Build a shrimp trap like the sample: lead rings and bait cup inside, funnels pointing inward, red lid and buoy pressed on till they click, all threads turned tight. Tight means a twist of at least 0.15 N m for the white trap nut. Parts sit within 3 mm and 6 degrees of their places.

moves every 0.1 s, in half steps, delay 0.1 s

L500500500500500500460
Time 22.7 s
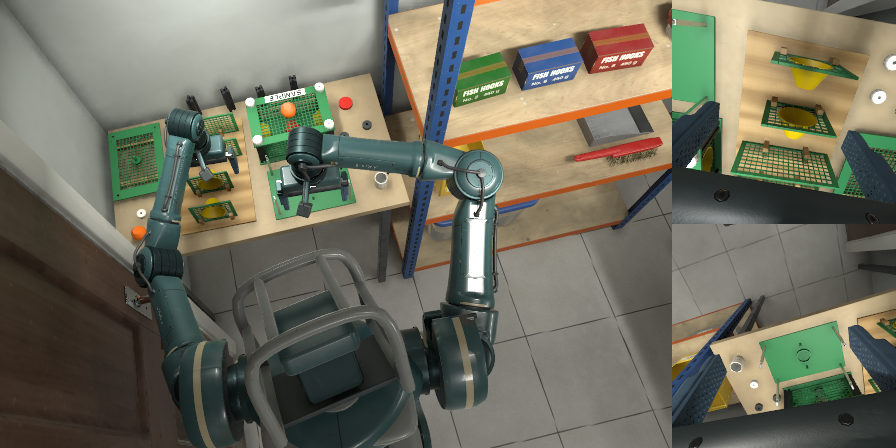C567 R479778379500600501401501485110e551734368 L411813413499600499401499484110e397783344

R515508499497502499500 L503492512500500500460
R538520499495502498500 L509480531500502500460
R556530497493504499500 L514468547500506500460
R563536492492504497500 L517462549500508500460
R565540486489504496500 L517462549500510500460
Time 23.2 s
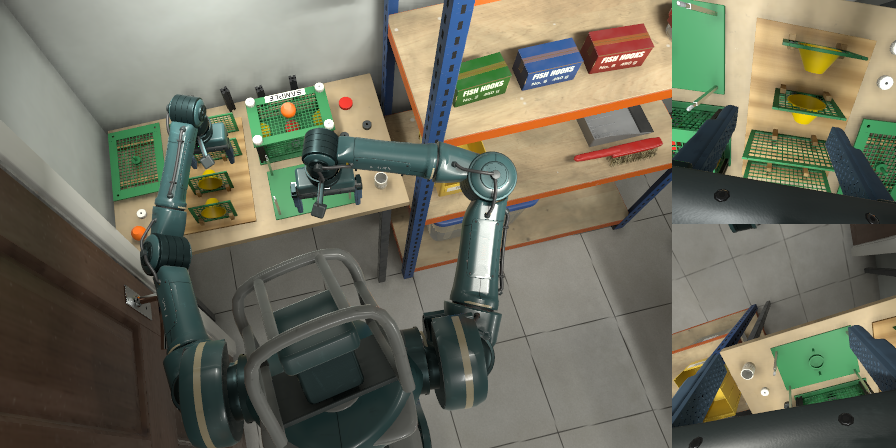C567 R489784378502600496401501488110e561738368 L413807421500600499401500488071e405773351

R570544484489504496500 L520464541501518502464
R589556481487506495500 L529470513503542501500
R605564478484508495500e590538474 L534478483502564499500
R606566475481508494500e588536466 L528494457500570500500
R602564477483508493500 L523506442500564500500e438548474
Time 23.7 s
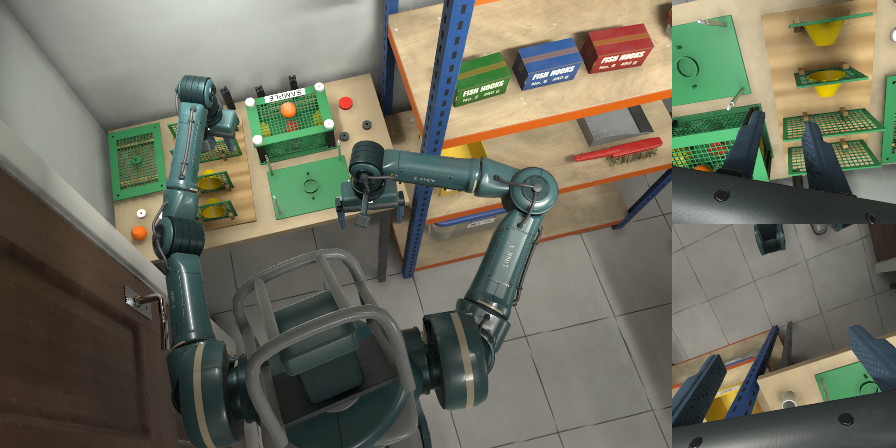C567 R513799372505598482400504493110e582748363 L421800422499600500404499530035e409769352

R607566477483506493500 L516522450498546501500e442532473
R613568476483506493500 L510530471498526501500e463518480
R615572475483508493500 L507526488499512498500e482510491
R615572475482508491500
R611576472482506491500
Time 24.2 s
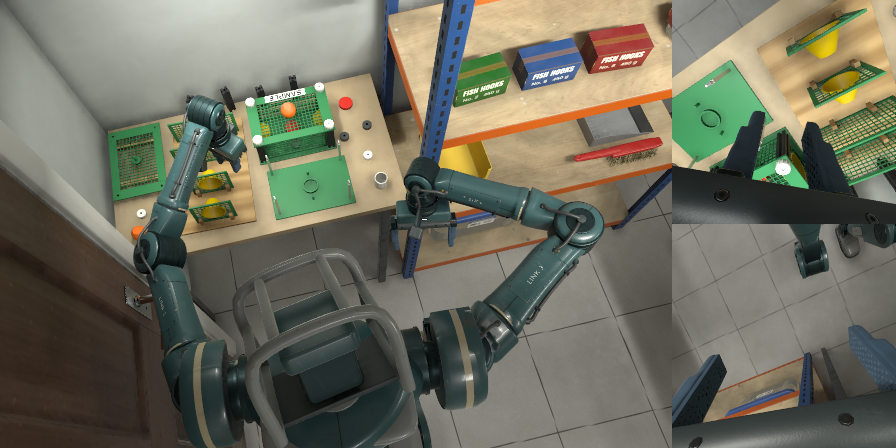C567 R543818365509594466400510499110e603758348 L423805415500600500415500552035e400774348

R606582470485506492500
R597588466489504492500
R587594460492502493500
R574604455495500494500
R562610450496498495500
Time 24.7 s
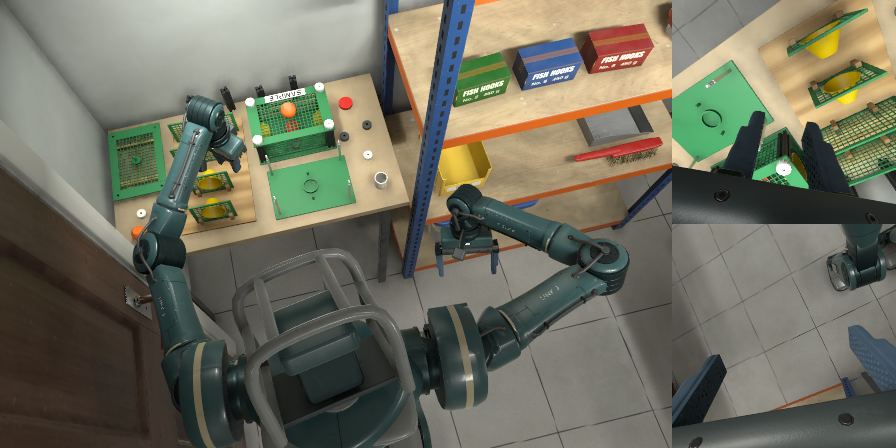C567 R568843355514589456401516501110e613766334 L423805415500600500414500552035e400774348

R549614445500494496500
R537618444503494496500e497524499
R523620442505492497500
R514620442505492497500
R510620439506492499500
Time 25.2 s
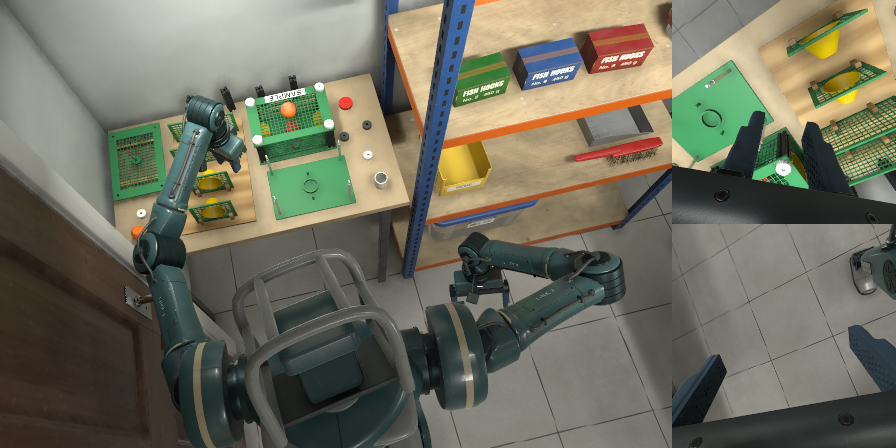C567 R577875339520589458402519495110e612774334 L423805415500600500414500552035e400774348

R510620439508490498500
R510620439508490498500e475568508
R509620440506490499500e470576502
R508620438506490499500e462580501
R508620438508490498500e454582498
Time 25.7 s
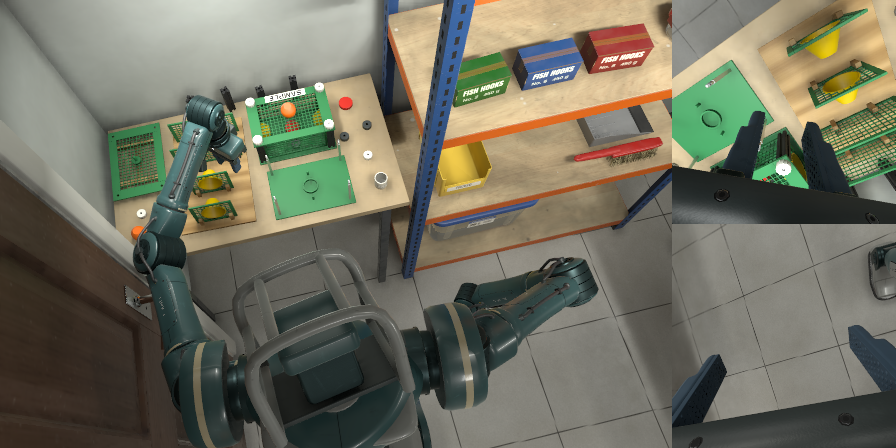C567 R580908323525590465403521487110e603794337 L423805415500600500414500552035e400774348

R510618439508492498500e450586489
R509618440506492499500
R509616440506490499500
R509610445508490498500
R506586457
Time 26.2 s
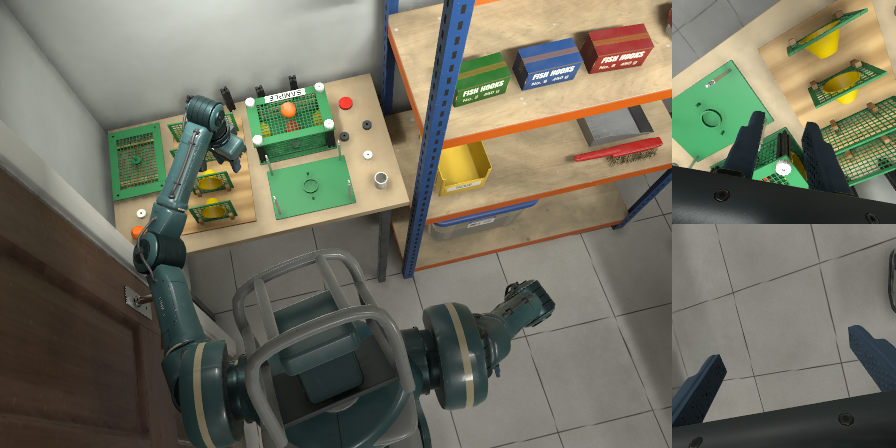C567 R583940306529592473405524480110e587818329 L423805415500600500414500552035e400774348

R505558473504496498500
R504530489
hold
R501500502
hold
hold
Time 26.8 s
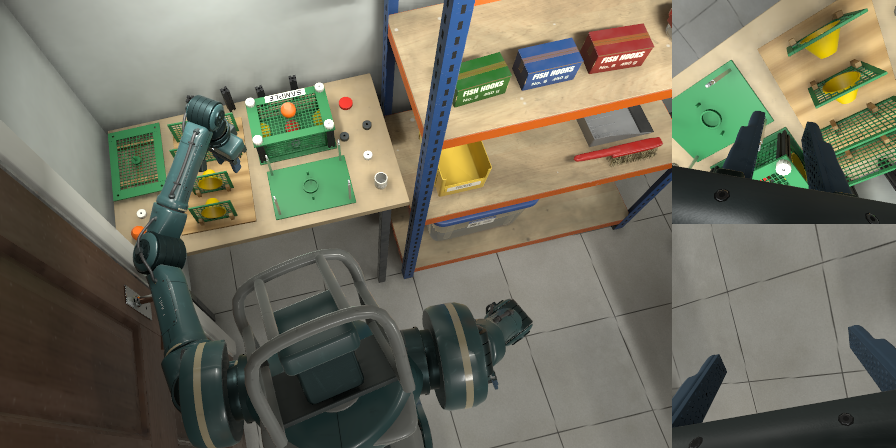C567 R583948303530592475406525479110e581825324 L423805415500600500414500552035e400774348

hold
B503499498
B511497490
B524494478
L500504504498500501500 B537490467
L500504504 B548487458
B555485451
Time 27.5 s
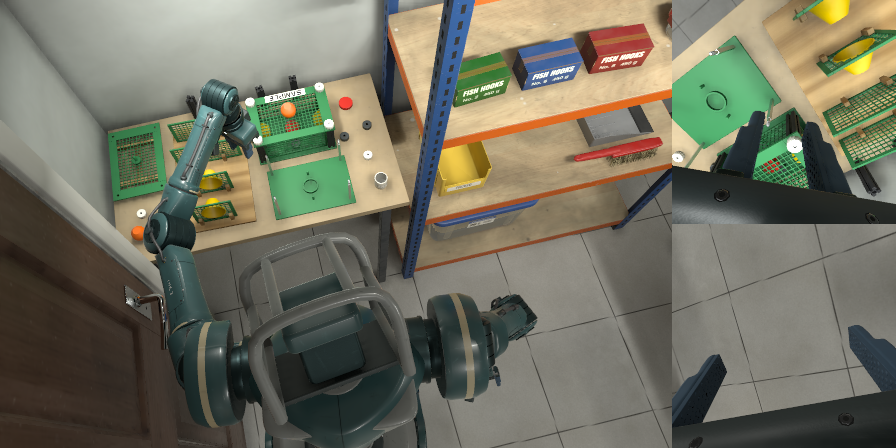C567 R587948308528592473404525486110e587825331 L435805431500600500418500558035e409774371

B559483447
B559483447
B557484449
B550486455
B541488463
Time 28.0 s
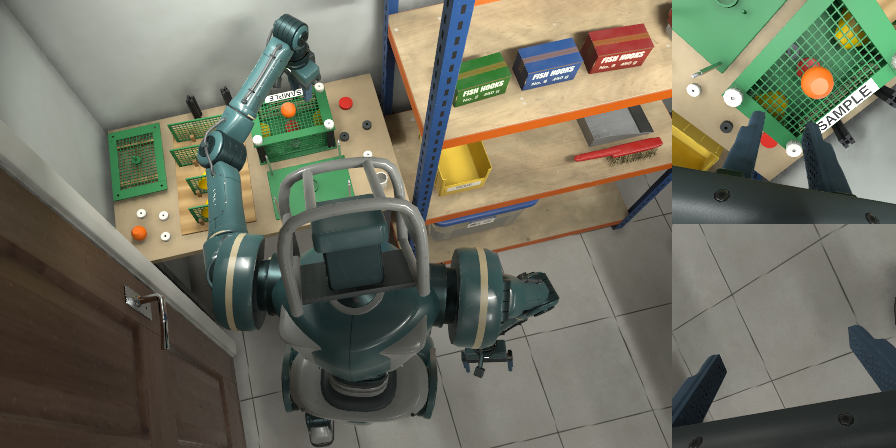C567 R597948321522592468403525504110e601825343 L472805471499600499431500572035e434774417

B529492473
B516496485
hold
hold
L499498498
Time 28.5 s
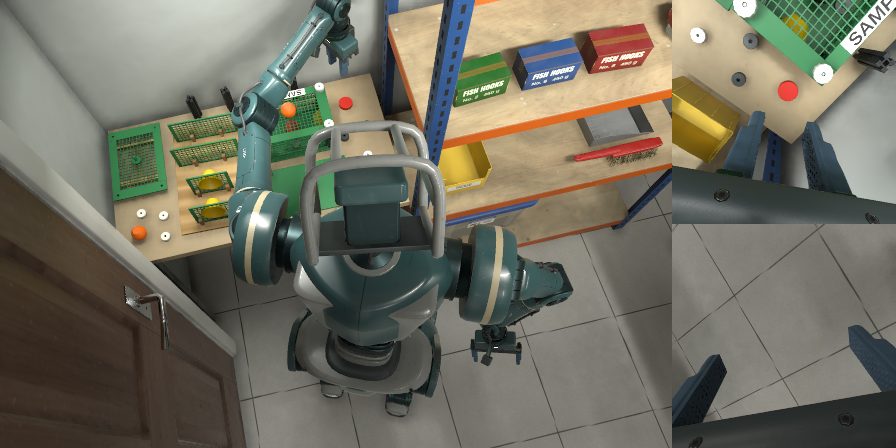C567 R601948324520592466404525511110e606825346 L487805483499600499436500577035e443774428

hold
hold
hold
L480502501502496499500e476500496
L456508501506490499500e448498494
